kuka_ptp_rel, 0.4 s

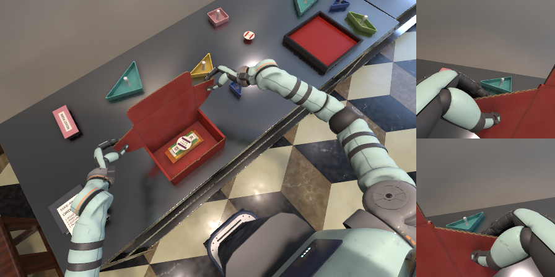R joints 43 50 -25 90 80 -51 78, 613 -190 200, 21 82 -53, 97 -25 -1, 8, tips 13 28 105, 18 48 106, 3 49 105. L joints 52 54 -42 93 71 -41 93, 612 147 200, 22 -82 -53, -97 -26 1, 10, tips 13 -27 104, 18 -49 106, 3 -50 105. Torso joints 367. Base. Camera 255 93 826, 30 -24 -92, -63 -77 -1

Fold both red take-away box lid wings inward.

R: GRIP(0.0)
R: SET_thumb({thumb_x 0.1, thumb_y 4.4, thumb_z 0.1})
R: SET_index({index_x 0.1, index_y -5.0, index_z -0.2})
R: SET_middle({middle_x 0.0, middle_y -4.3, middle_z 0.2})
L: GRIP(0.0)
L: SET_thumb({thumb_x 0.1, thumb_y -4.9, thumb_z 0.1})
L: SET_index({index_x 0.0, index_y 4.7, index_z 0.2})
L: SET_middle({middle_x 0.0, middle_y 4.1, middle_z 0.2})
